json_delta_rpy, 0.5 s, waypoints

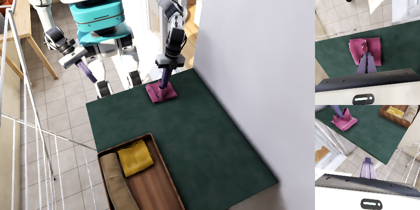R 413 -142 71, 54 35 -77, 49 -87 -5, 0. L 564 179 42, 11 -27 -96, 5 96 -27, 4. Base. Camera 1157 -74 784, -54 19 -82, 38 92 -3

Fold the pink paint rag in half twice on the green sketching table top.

{"right": {"position": {"x": 0.1, "y": 0.1, "z": 0.3}, "rotation": {"roll": -0.1, "pitch": 0.1, "yaw": -0.1}}, "left": {"position": {"x": 0.4, "y": 9.8, "z": -6.9}, "rotation": {"roll": -1.6, "pitch": 0.2, "yaw": 0.0}, "grip": 0.05}}
